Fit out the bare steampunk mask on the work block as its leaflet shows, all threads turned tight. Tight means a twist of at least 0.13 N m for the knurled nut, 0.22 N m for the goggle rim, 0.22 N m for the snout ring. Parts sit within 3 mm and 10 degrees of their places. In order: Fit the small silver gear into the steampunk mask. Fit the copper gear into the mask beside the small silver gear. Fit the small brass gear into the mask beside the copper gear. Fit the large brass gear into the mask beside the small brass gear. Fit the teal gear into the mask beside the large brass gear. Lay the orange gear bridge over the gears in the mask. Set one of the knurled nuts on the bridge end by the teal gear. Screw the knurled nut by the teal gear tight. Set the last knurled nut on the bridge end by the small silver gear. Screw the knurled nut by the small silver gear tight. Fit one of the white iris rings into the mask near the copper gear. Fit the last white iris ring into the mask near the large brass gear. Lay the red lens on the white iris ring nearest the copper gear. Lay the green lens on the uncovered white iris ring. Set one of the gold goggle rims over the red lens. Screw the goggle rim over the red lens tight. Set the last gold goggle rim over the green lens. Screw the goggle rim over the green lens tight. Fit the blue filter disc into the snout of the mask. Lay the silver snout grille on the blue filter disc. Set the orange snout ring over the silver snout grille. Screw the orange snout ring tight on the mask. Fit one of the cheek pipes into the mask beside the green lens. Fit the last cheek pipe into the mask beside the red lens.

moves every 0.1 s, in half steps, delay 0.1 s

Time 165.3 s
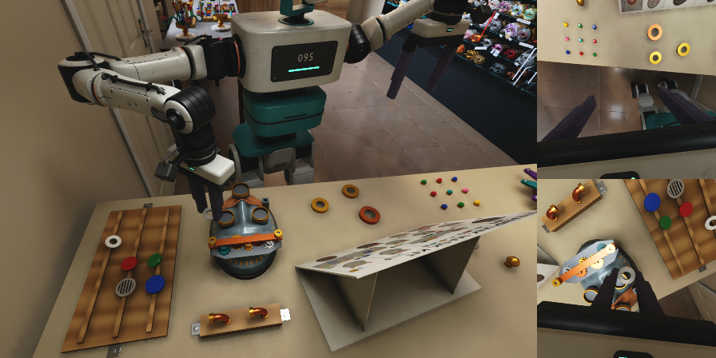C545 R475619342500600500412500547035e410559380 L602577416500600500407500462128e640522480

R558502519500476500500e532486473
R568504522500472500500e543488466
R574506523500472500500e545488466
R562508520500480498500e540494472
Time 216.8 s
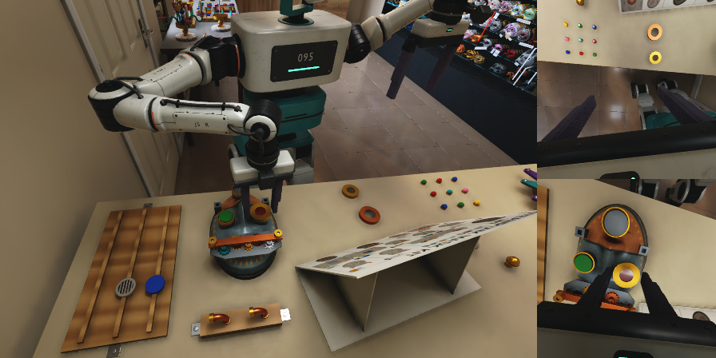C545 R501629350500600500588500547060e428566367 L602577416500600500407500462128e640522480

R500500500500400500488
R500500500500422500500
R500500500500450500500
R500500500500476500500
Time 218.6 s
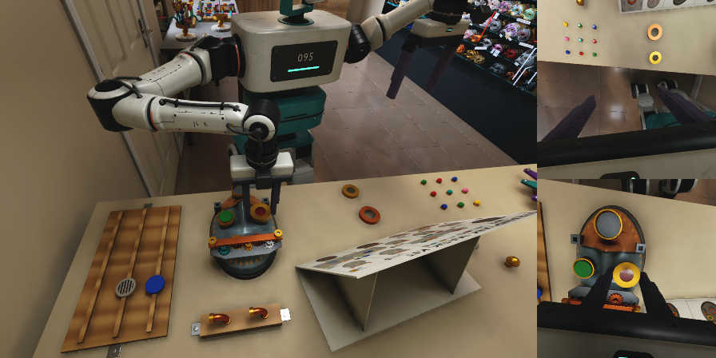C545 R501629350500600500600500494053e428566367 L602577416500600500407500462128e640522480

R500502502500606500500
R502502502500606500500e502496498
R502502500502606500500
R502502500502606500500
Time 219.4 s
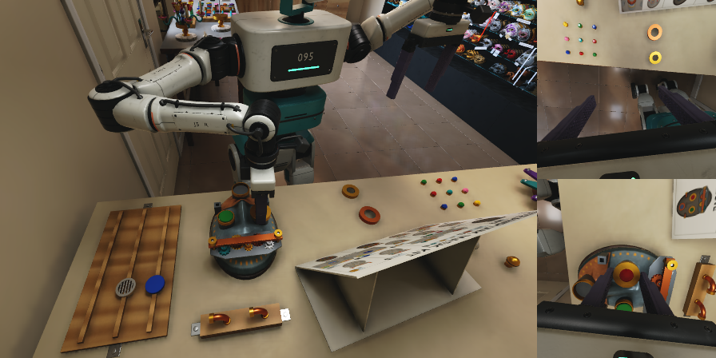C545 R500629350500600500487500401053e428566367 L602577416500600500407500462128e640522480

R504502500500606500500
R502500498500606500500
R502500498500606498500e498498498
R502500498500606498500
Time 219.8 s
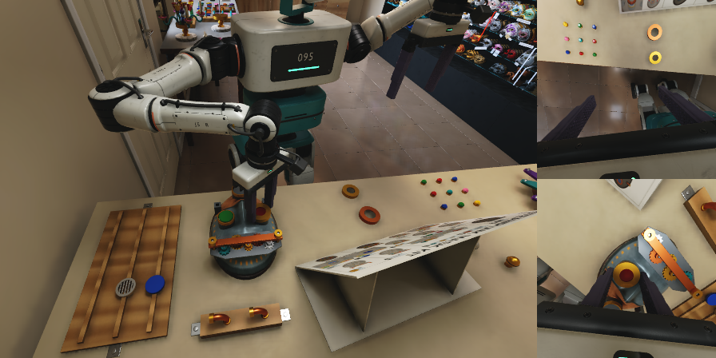C545 R501629351499600500419500441053e428566367 L602577416500600500407500462128e640522480

R502500498500606500500
R502500498500606500500e500498498
R502500498498606500500
R502500498498606500500
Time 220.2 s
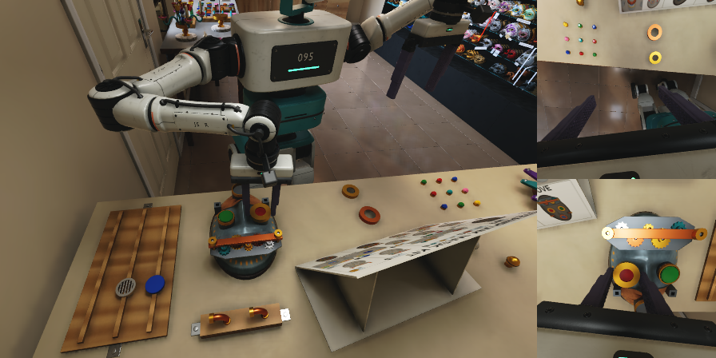C545 R501629351500600500402500518053e428566367 L602577416500600500407500462128e640522480

R500500498500606500500e498496500
R500500498500606500500
R500500498500606500500
R500500498498602500510
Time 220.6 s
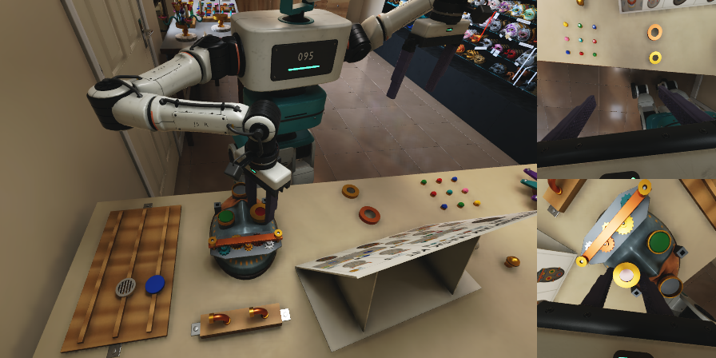C545 R501629351500600501446500584053e428566367 L602577416500600500407500462128e640521480

R500500498500578500507e500496498
R500500498500550500500
R500500498500526500500
hold
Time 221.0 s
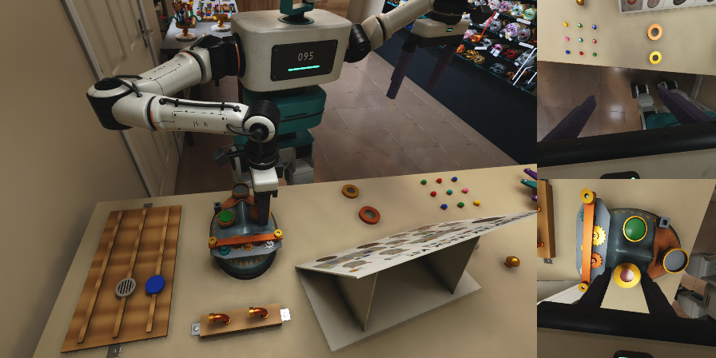C545 R501629350500600500486500599060e428565367 L602577416500600500407500462128e640521480

hold
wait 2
R500500502500474500500
R500500500500446500500
R500500500500422500500
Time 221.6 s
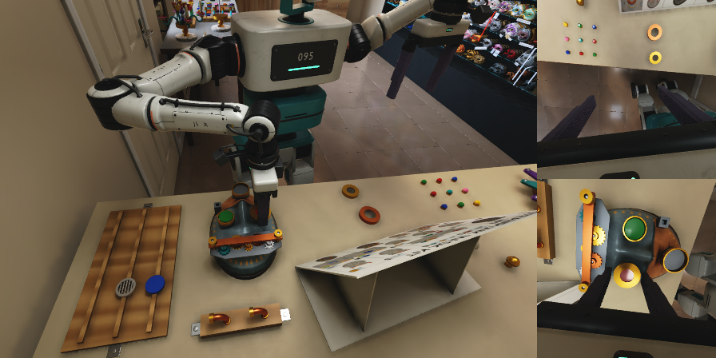C545 R501629350500600500472500596060e428566367 L602577416500600500407500462128e640521480

R500500500500404500500e500498498
R500500500500396500500
R500500500500394500500
R500500500500394500500
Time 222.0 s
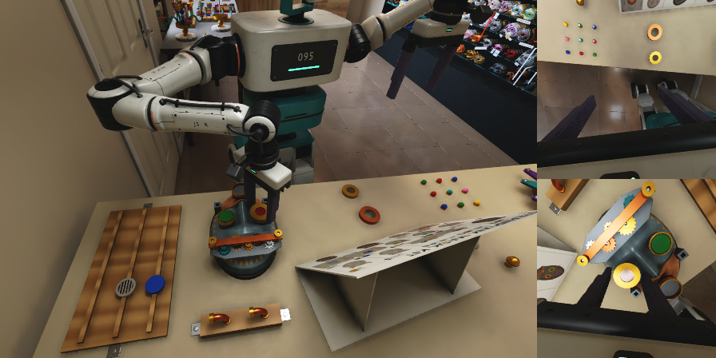C545 R501629350500600500415500553060e428566367 L602577416500600500407500462128e640521480

R500500500500394500500e500496500 Le498500500
R500500500500394500500
R500500500500394500500
R500502500500396500500
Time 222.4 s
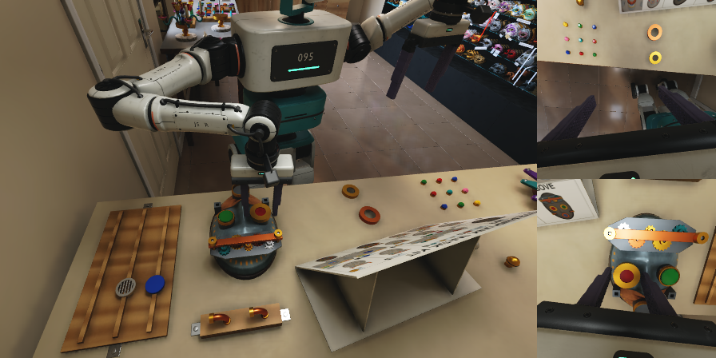C545 R501629350500600500403500474060e428566367 L602577416500600500407500462128e640522480

R500500500500396500500e498498498
R500500500500394500500
R500500500500394500500
R500500500500394500500
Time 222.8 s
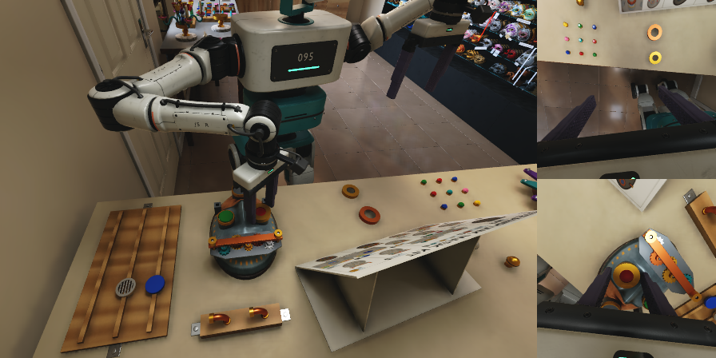C545 R501629350500600500452500412060e428566367 L602577416500600500407500462128e640521480

R500500500500394500500e498496498
R500500500500394500500
R500500500500394500500
R500500500500394500500
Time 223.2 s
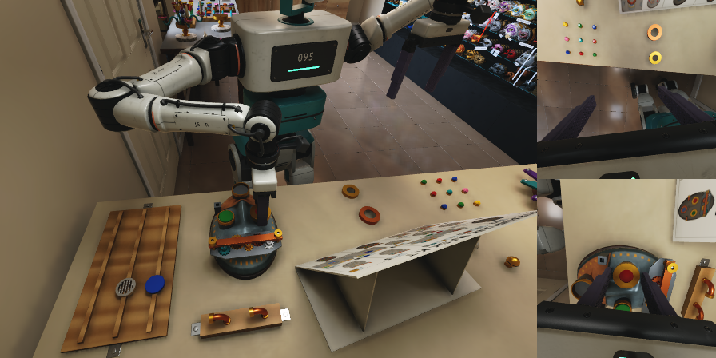C545 R501629350500600500531500405060e428566367 L602577416500600500407500462128e640522480

R500500498500400498486e498498500
R500500500500422498500
R500500500500450500500
R500500500500476500500
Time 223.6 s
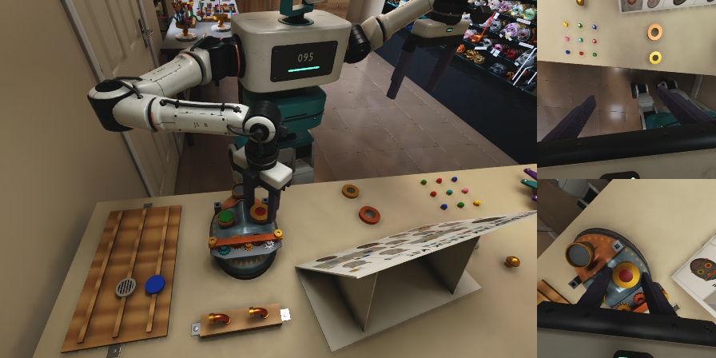C545 R501629350500600500583500444060e428566367 L602577416500600500407500462128e640522480

hold
hold
hold
hold
R500500498500524500490
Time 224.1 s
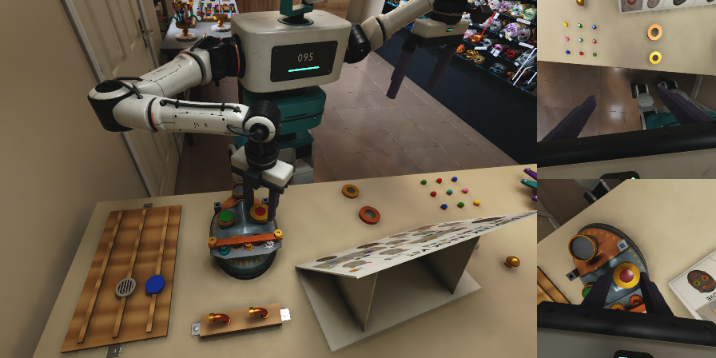C545 R501629350500600500587500450053e428566367 L602577416500600500407500462128e640522480

R500500498500552500500
R500500498498578500500
R500500498498596500500e502494498
R500500498500602500500
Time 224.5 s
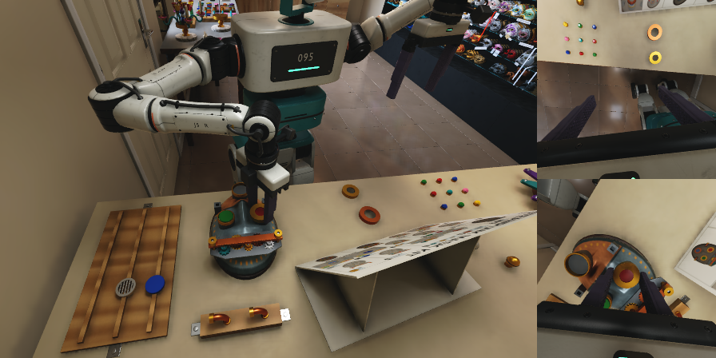C545 R501629350500600500547500412053e428566367 L602577416500600500407500462128e640522480

R500500498500602500500
R500500498500602500500
R500500498500602500500e502498498
R500500498500602500500
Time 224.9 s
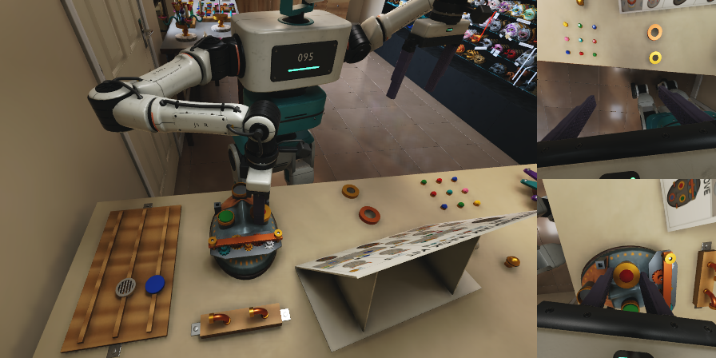C545 R501629350500600500472500404053e428566367 L602577416500600500407500462128e640522480

R500500500500602500500
R500500500500602500500e502498498
R500500500500596500500
R500500500500576500500
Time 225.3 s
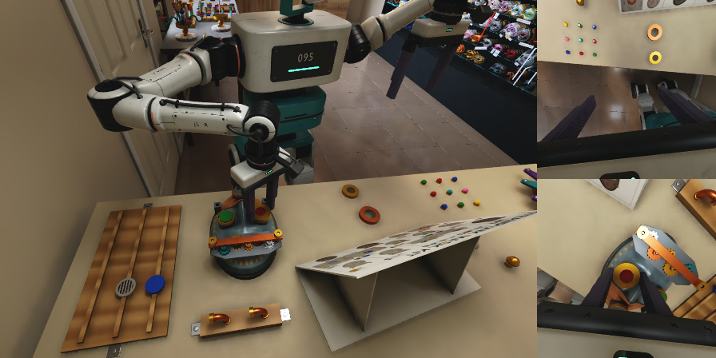C545 R501629350500600500413500451053e428566367 L602577416500600500407500462128e640522480

R500500500500556500500
R500500500500548500500
R500500500500546500500e502496498
R500500500500544500500
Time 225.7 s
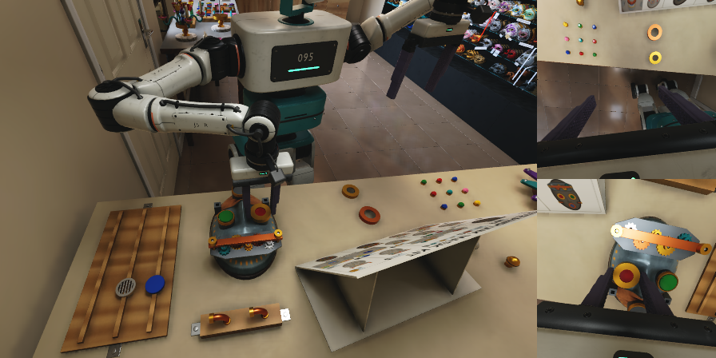C545 R501629350500600500401500489053e428566367 L602577416500600500407500462128e640522480

R500500500500546500500
R500500500500546500500
R502500500500544500500
R500500500500492500500
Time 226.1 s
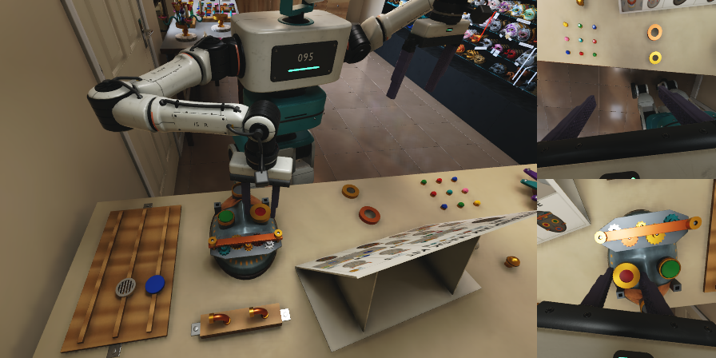C545 R501629350500600500402500521054e428566367 L602577416500600500407500462128e640522480

hold
R500500500500490500500
hold
hold
R500500500500526500500
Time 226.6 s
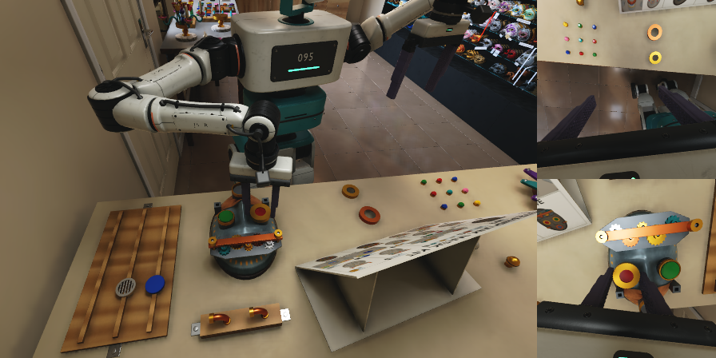C545 R501629350500600500401500511053e428566367 L602577416500600500407500462128e640522480

R500500500500554500500
R500500500500564500500
R500500500500564500500e500494498
R500500500500566500500
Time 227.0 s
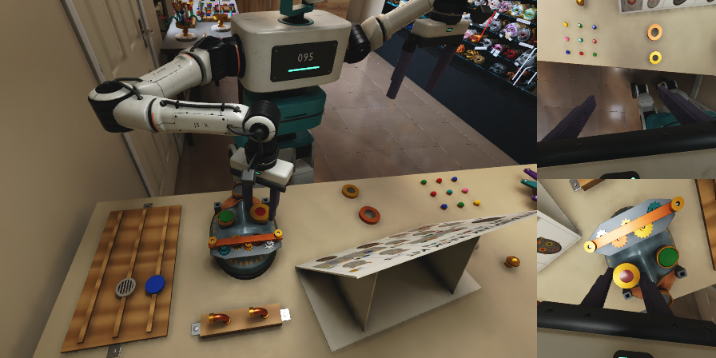C545 R501629350500600500415500552053e428566367 L602577416500600500407500462128e640522480

R500500500500560500500
R500500500500540500500
hold
hold
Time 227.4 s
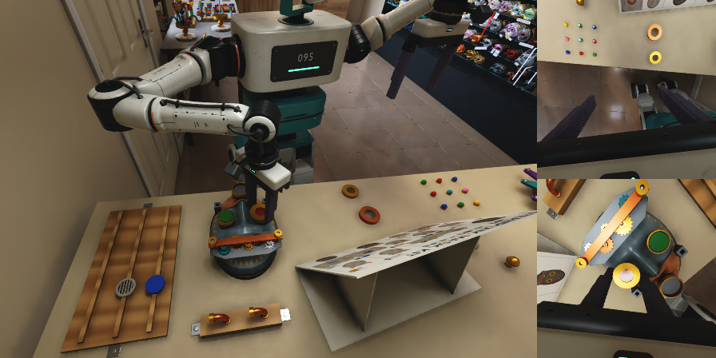C545 R501629350500600500433500574054e428566367 L602577416500600500407500462128e640522480

R500500500500502500510
R500500500500502500507
hold
hold
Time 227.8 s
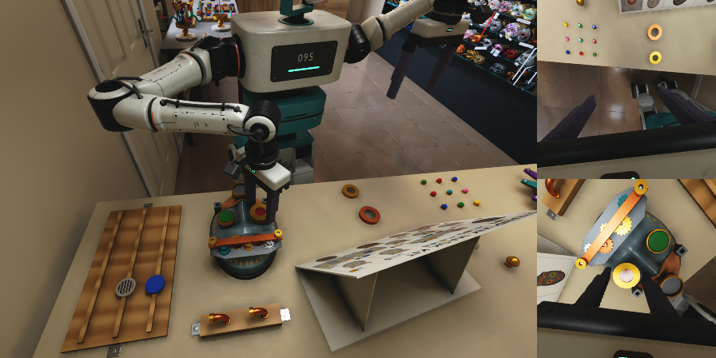C545 R501629350500600500433500574060e428566367 L602577416500600500407500462128e640522480

R500496500 L498500502
R500478500 L493500517e509510505
R502460500 L485500535e513520513
R506454503500498500500 L479500554
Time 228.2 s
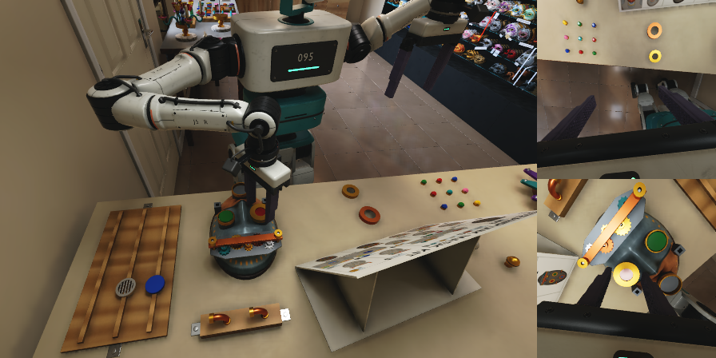C545 R501625350500600500433500574060e428564367 L600577420500600500407500462128e641524481

R511460507500496500504 L476500564
R521478512500494500500 L479500556
R532496517500492500500 L485500537e509518509
R540506522500486500500 L491500517
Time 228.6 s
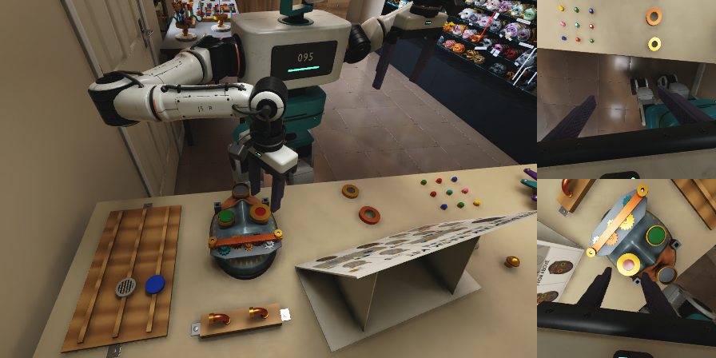C545 R505619353500600500430500571060e432563365 L596577432500600499407500462128e643528487

R544510524500482500500
R540508522500480500500
R538508521500476500500 L500500500
R553514529500464500500e549496485
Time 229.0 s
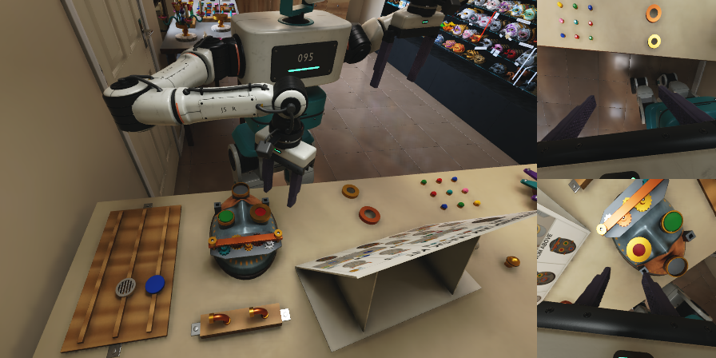C545 R515621358500600499419500559064e440563362 L596577432500600500407500462128e644528487

R572520540502450500500
R585522547500442500500
R591526550500436498500
R591528550500436498500
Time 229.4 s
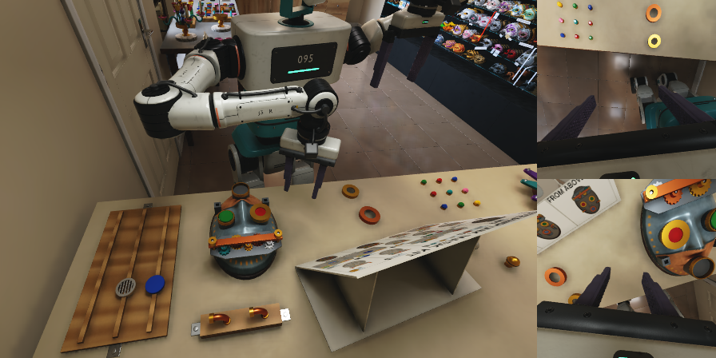C545 R533626368500600500402500519064e459564358 L596577432500600500407500462128e643529487

R591530550500436500500
R593530550500436500500
R593530550500436498500e598508515
R591528550502436498500
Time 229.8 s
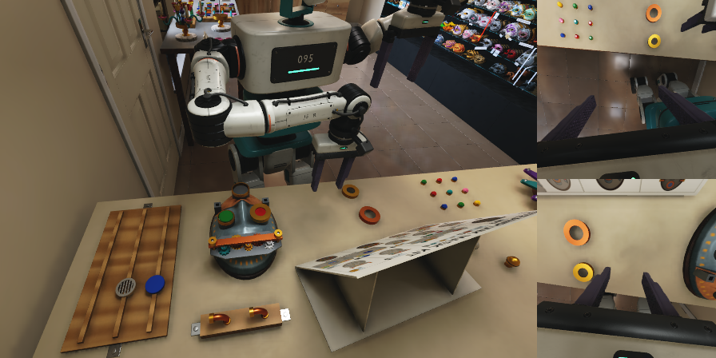C545 R553633379499600500405499470064e481568360 L596577432500600500407500462128e643528487

R589528550500440498500
R583534547500454498500
R574538539500470498500
R546538524500486498500
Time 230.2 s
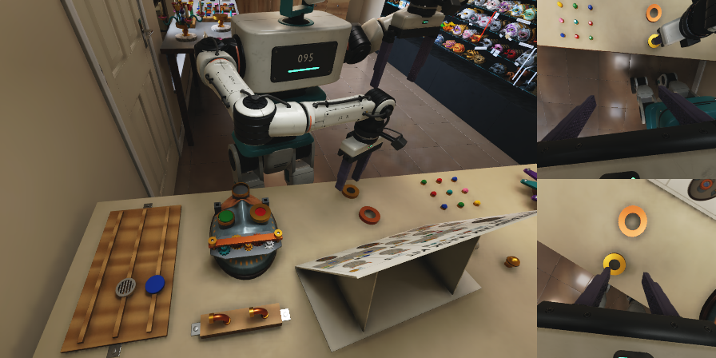C545 R572640390499600500422500438064e500572367 L596577432500600500407500462128e644528487

R521534510
R506520501500500498500
hold
hold
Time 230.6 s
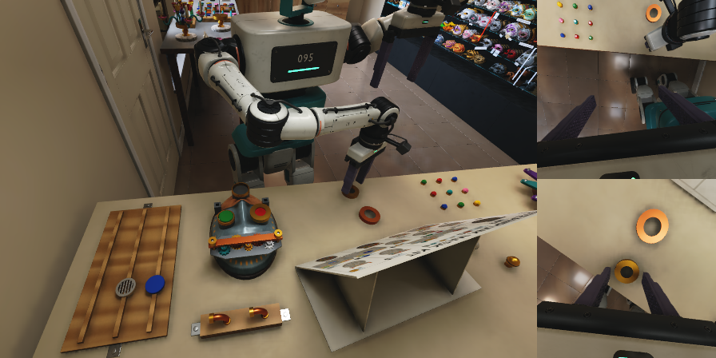C545 R574645391500600500423500436064e503574369 L596577432500600500407500462128e644528487

hold
R500510500500502500500
R500522500
R500524500
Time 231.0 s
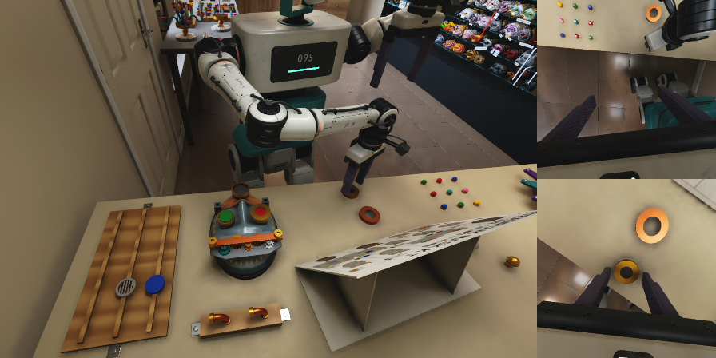C545 R574648391500600500422500437064e503576369 L596577432500600500407500462128e644528487

R502518498
R502512498
R500504500
hold
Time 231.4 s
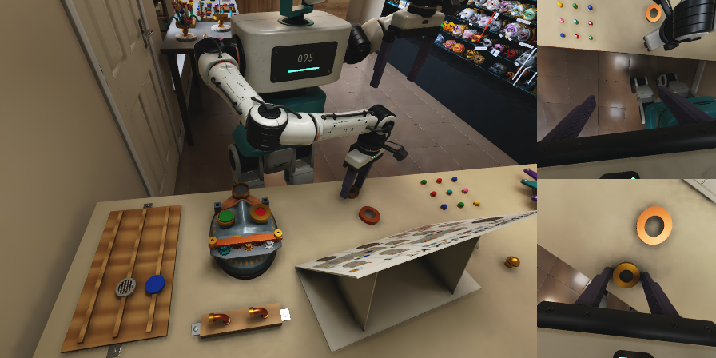C545 R575650391500600500422500437064e503577369 L596577432500600500407500462128e644528487

R500498500500500500484
hold
R500500500
hold
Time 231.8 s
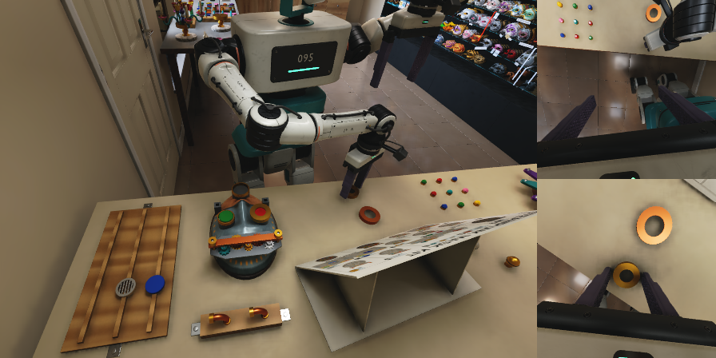C545 R575650391500600500422500437053e503577369 L596577432500600500407500462128e644528487

hold
hold
R500500500500500500493
R500500500500500500504
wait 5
R500480500
R498458498e495470494
R491448495
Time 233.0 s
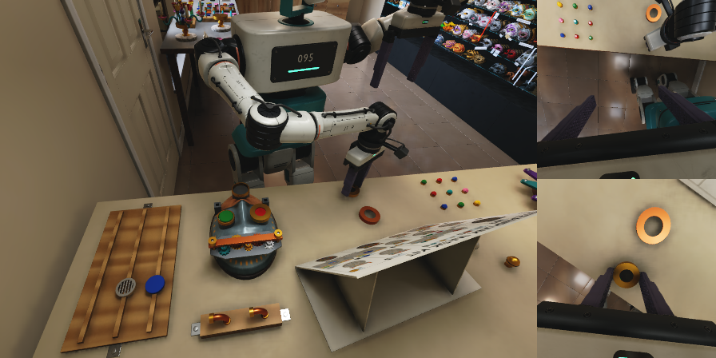C545 R574646391500600500422500437053e503574369 L596577432500600500407500462128e644528487

R479446492500494500500
R452452478500478500500
R426458465500458500500
R414468462500436502500
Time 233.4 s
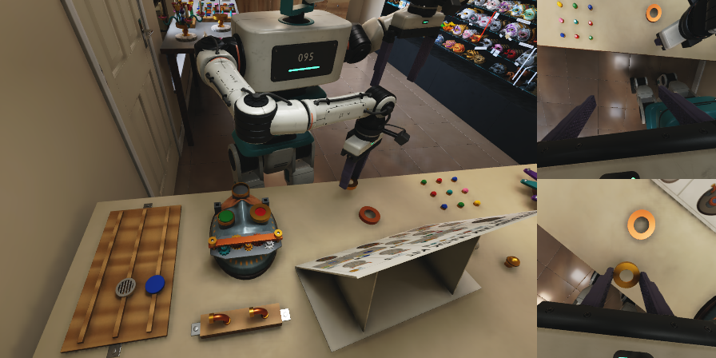C545 R564635386501600500434500425053e492569363 L596577432500600500407500462128e644528487

R414472462500418502500
R416476463500408502500
R420476463500406502500e420486485
R422476463500408502500e417482492
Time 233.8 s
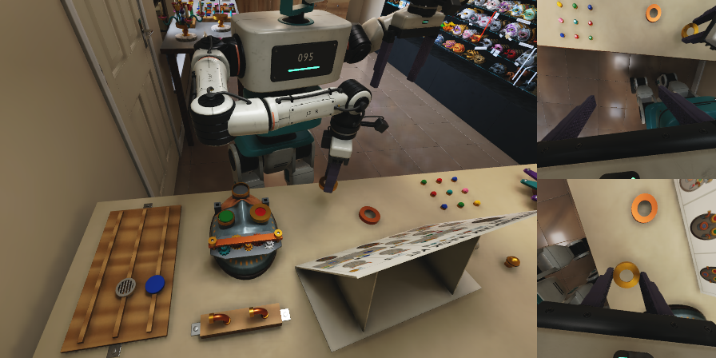C545 R546629378501600500496500400053e473566358 L596577432500600500407500462128e644528487

R420476465500408502500
R420476465500406502500
R422476463500406500500
R422480463500406500500
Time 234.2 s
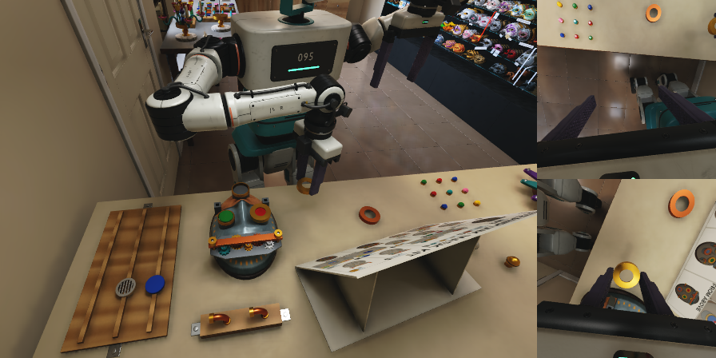C545 R528624369501600500562500422053e454564359 L596577432500600500407500462128e644528487

R420482463500406502500
R418486463498406502500e422496521
R420490463498406500500e418494528
R420496463500406500500
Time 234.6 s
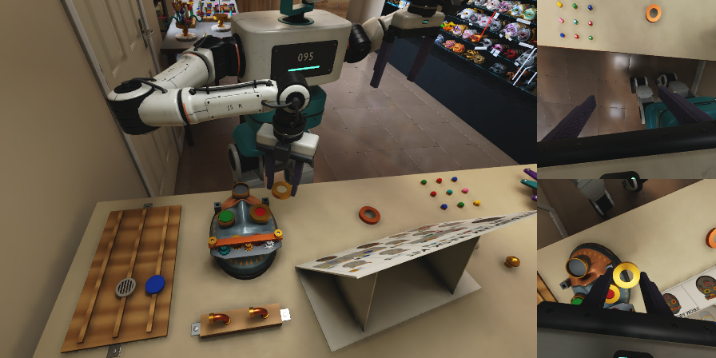C545 R510620361500600500598500483053e435564364 L596577432500600500407500462128e644528487

R418498463500406500500
R414498460500410500500
R410502460500416502500
R414506462500436502500e440502542
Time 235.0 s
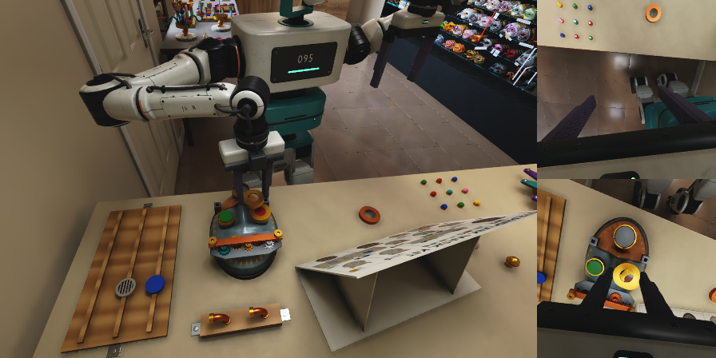C545 R491620353500600501587499549053e419566372 L596577432500600500407500462128e643529487

R424514465498458500500e449498541
R449524474498478500500
R475528488
R492518497
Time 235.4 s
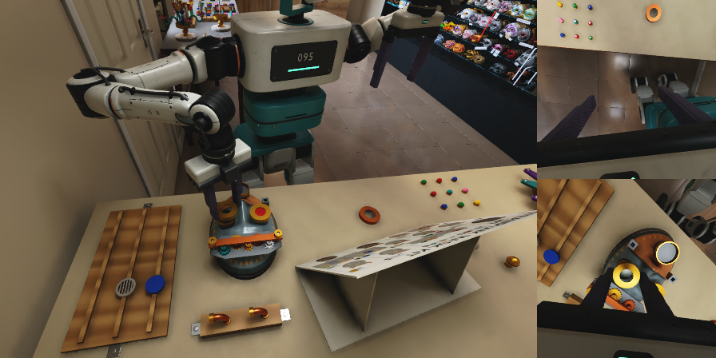C545 R479625347500600500576500565053e411566379 L596577432500600500407500462128e644528487

hold
hold
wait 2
R502500500
R502502500
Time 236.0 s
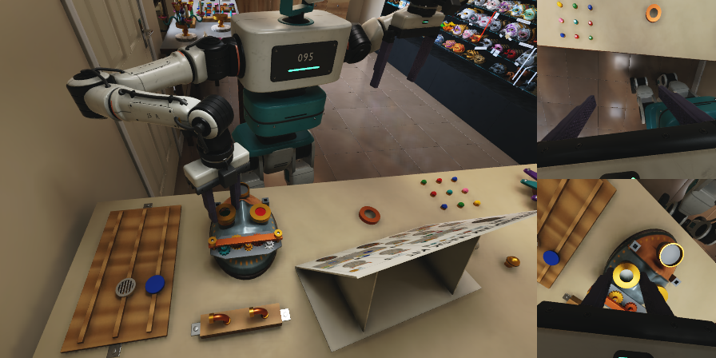C545 R479626347500600500576500565053e411567379 L596577432500600500407500462128e644528487

R502506500
R502508500
R502508500
R500508500
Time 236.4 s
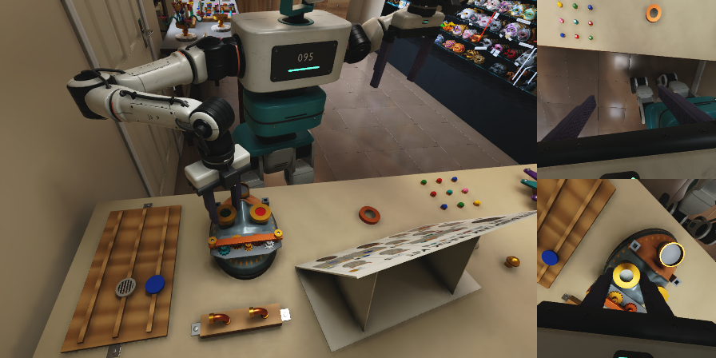C545 R479627347500600500576500565053e411567379 L596577432500600500407500462128e644528487

R500506500
hold
hold
R500502500500524500500
